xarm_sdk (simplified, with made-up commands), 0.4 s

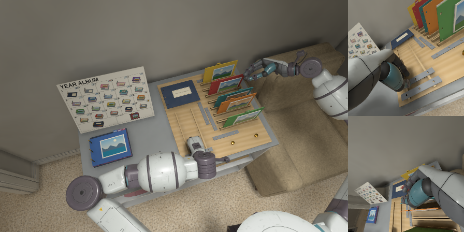R 840 -246 267, -15 92 -36, 92 0 -38, 12, tips 21 41 154, 30 74 155, 6 74 155. L 592 70 58, 1 -1 -100, -100 -8 -1, 13, tips 22 -41 154, 30 -74 154, 6 -75 154. Base. Camera 320 239 1080, 43 -9 -90, -22 -98 0
right.set_servo_cartesian([839.9, -245.5, 267.1, -133.2, -58.5, 47.8])
right.set_gripper_position(89)
right.move_thumb(21.3, 41.4, 153.6)
right.move_index(29.7, 74.2, 154.8)
right.move_middle(5.7, 74.3, 154.7)
left.set_servo_cartesian([592.3, 70.1, 57.8, -179.6, -0.4, -85.1])
left.set_gripper_position(93)
left.move_thumb(21.5, -41.3, 153.7)
left.move_index(29.6, -74.4, 154.2)
left.move_middle(6.1, -74.9, 154.1)
base.move(0.0, 0.0, 0.0)

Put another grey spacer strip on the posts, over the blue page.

right.set_servo_cartesian([849.8, -332.9, 251.1, -152.7, -68.1, 67.1])
right.move_thumb(21.2, 41.5, 153.5)
right.move_index(29.6, 74.9, 154.7)
right.move_middle(5.7, 74.2, 154.7)
left.set_servo_cartesian([592.5, 70.0, 58.0, -179.6, -0.3, -85.2])
left.set_gripper_position(92)
left.move_thumb(21.5, -41.4, 152.8)
left.move_index(29.6, -74.5, 154.2)
left.move_middle(5.3, -75.2, 154.7)
base.move(0.1, 0.0, 0.0)
